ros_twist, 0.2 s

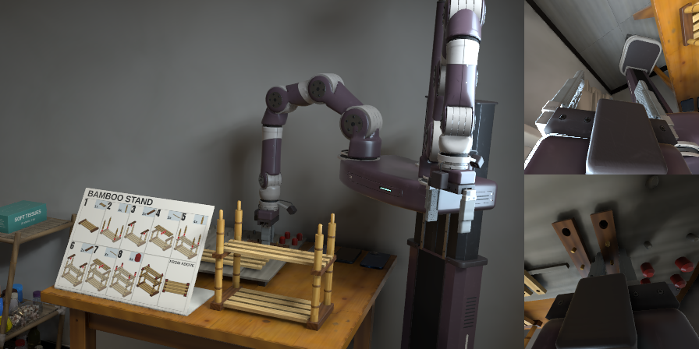R 216 -465 40, 0 0 -100, -70 -71 0, 27. L 193 353 333, 1 1 -100, 1 -100 -1, 94. Base. Camera 1201 1410 695, -44 -87 -19, -89 44 5

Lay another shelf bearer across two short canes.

right_twist: {linear: {x: 0.003, y: -0.001, z: 0.090}, angular: {x: 0.01, y: 0.00, z: 0.02}}
right_gripper: {position: 0.000}
left_twist: {linear: {x: 0.000, y: 0.000, z: 0.000}, angular: {x: 0.00, y: 0.00, z: 0.00}}
left_gripper: {position: 0.094}
cmd_vel: {linear: {x: 0.000, y: 0.000}, angular: {z: 0.00}}
